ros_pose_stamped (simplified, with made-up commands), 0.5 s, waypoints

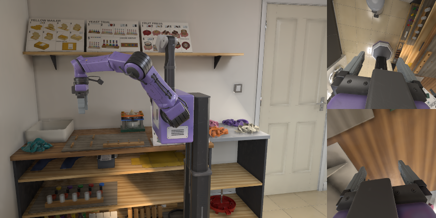R -11 -670 949, 0 0 -100, -15 -99 0, 94. L 498 97 1208, 0 0 -100, 0 -100 0, 94. Base. Camera 323 1322 1417, -17 -97 -17, -98 18 0
right_pose: {position: {x: -0.0114, y: -0.6702, z: 0.9486}, orientation: {x: -0.997, y: 0.077, z: -0.002, w: 0.002}}
right_gripper: {position: 0.0940}
left_pose: {position: {x: 0.4984, y: 0.0974, z: 1.2077}, orientation: {x: -1.000, y: 0.000, z: 0.000, w: 0.000}}
left_gripper: {position: 0.0940}
base: {forward: 0.0000, left: 0.0000, turn_left: 0.000}

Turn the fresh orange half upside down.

right_pose: {position: {x: -0.0181, y: -0.6639, z: 0.9411}, orientation: {x: -0.999, y: 0.044, z: -0.002, w: 0.002}}
left_pose: {position: {x: 0.4987, y: 0.0974, z: 1.2075}, orientation: {x: -1.000, y: 0.000, z: 0.000, w: 0.000}}
